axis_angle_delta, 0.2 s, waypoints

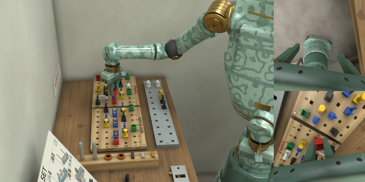R 162 -669 905, -1 1 -100, 99 -16 -1, 22. L 345 42 900, 0 0 -100, 0 -100 0, 110. Base. Camera 1315 165 1774, -73 -45 -52, -52 85 0

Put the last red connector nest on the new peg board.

right position: 4.1 -2.1 0.0; rotation: 0.00 -0.03 1.00 23.5; gripper: 0.0
left position: 0.0 0.0 0.0
base: 0.0 0.0 0.0
